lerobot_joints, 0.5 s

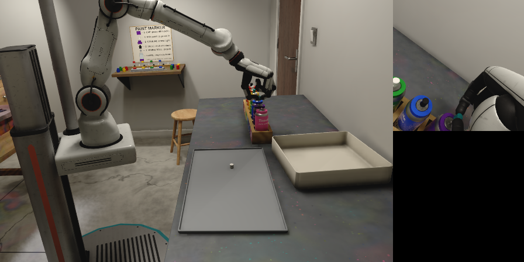R joints 7 15 103 -29 26 24, 719 -97 152, 8 -3 -100, 94 -33 8, 0, tips 25 51 154, 26 80 156, 9 64 89, -14 61 80, -31 59 72. Torso joints 481. Base. Camera 142 -1244 517, 23 90 -36, 96 -27 -6
{"j1.pos": 7.3, "j2.pos": 15.0, "j3.pos": 103.4, "j4.pos": -29.5, "j5.pos": 25.6, "j6.pos": 24.1, "grip.pos": 0, "thumb_x.pos": 24.6, "thumb_y.pos": 51.3, "thumb_z.pos": 154.0, "index_x.pos": 26.3, "index_y.pos": 80.1, "index_z.pos": 156.1, "middle_x.pos": 8.8, "middle_y.pos": 64.2, "middle_z.pos": 89.0, "ring_x.pos": -14.1, "ring_y.pos": 61.3, "ring_z.pos": 79.6, "little_x.pos": -31.0, "little_y.pos": 59.2, "little_z.pos": 72.1, "t1.pos": 480.5, "forward.pos": 0.0, "left.pos": 0.0, "turn_left.pos": 0.0}

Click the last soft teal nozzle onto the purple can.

{"j1.pos": 7.3, "j2.pos": 15.4, "j3.pos": 103.9, "j4.pos": -29.4, "j5.pos": 24.2, "j6.pos": 25.1, "grip.pos": 0, "thumb_x.pos": 25.6, "thumb_y.pos": 57.7, "thumb_z.pos": 151.2, "index_x.pos": 27.1, "index_y.pos": 74.3, "index_z.pos": 153.4, "middle_x.pos": 8.8, "middle_y.pos": 63.7, "middle_z.pos": 89.4, "ring_x.pos": -14.5, "ring_y.pos": 61.0, "ring_z.pos": 79.7, "little_x.pos": -30.4, "little_y.pos": 59.0, "little_z.pos": 72.7, "t1.pos": 480.6, "forward.pos": 0.0, "left.pos": -0.2, "turn_left.pos": 0.0}
